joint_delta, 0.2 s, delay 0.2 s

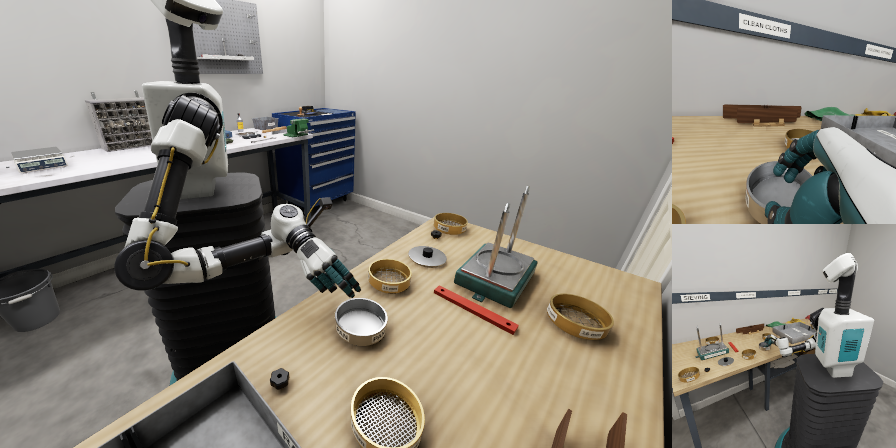R joints -28 38 125 -39 -87 127, 319 -484 69, 55 -40 -73, -12 -90 41, 28, tips 15 25 124, 24 67 125, 6 68 125, -10 40 66, -22 39 59. Torso joints 311. Base. Camera 140 -975 484, 25 86 -45, 96 -28 0

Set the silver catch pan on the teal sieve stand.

R510436437443565505487t500506500i500492500m500492500r500500500l500500500 B500500500
